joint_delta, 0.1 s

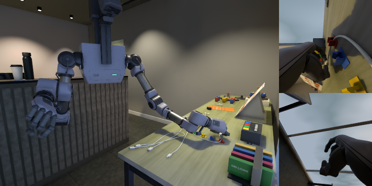R joints 5 10 131 0 -75 -37, 510 -346 1030, 46 -50 -73, 84 51 18, 16, tips 16 25 108, 23 68 109, 5 44 74, -11 40 66, -27 38 59. L joints 20 19 55 -50 -56 31, 525 605 838, -26 73 -63, -89 -43 -13, 3, tips 15 -33 109, 22 -58 110, 5 -45 62, -12 -43 55, -28 -41 50. Torso joints 470. Base. Camera 1031 -243 1239, -87 46 -16, 46 89 0

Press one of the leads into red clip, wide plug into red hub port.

R500499500499500499499t500500500i500500500m500499500r500500500l500500500 L420549599575556443497t502488496i499513492m500500500r500501501l500501501 B500500500
